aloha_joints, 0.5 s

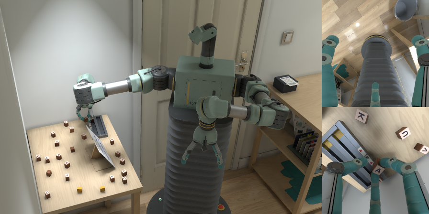R joints 79 61 119 104 77 89 114, -51 -643 74, 4 -4 -100, -63 -77 0, 27, tips 0 -26 146, 18 9 146, -16 9 147. L joints 103 14 -81 88 -123 128 -30, 487 21 359, 0 0 -100, 50 -87 0, 142, tips 0 82 147, 71 -41 147, -71 -41 147. Torso joints 418. Base. Camera 1648 -18 1361, -82 -10 -56, -14 99 4
[1.803, 0.253, -1.413, 1.541, -2.145, 2.236, -0.515, 1.00, 0.000, 0.082, 0.147, 0.071, -0.041, 0.147, -0.071, -0.041, 0.147, 1.380, 1.070, 2.077, 1.819, 1.344, 1.557, 1.987, 0.19, 0.000, -0.026, 0.146, 0.018, 0.009, 0.146, -0.016, 0.009, 0.147, 0.418, 0.000, 0.000, 0.000]

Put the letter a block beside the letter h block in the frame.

[1.803, 0.252, -1.414, 1.538, -2.145, 2.236, -0.517, 1.00, 0.000, 0.082, 0.147, 0.071, -0.041, 0.147, -0.071, -0.041, 0.147, 1.332, 1.120, 2.149, 1.911, 1.423, 1.548, 2.265, 0.09, 0.000, -0.026, 0.147, 0.011, 0.008, 0.144, -0.010, 0.008, 0.145, 0.418, 0.000, 0.000, 0.000]
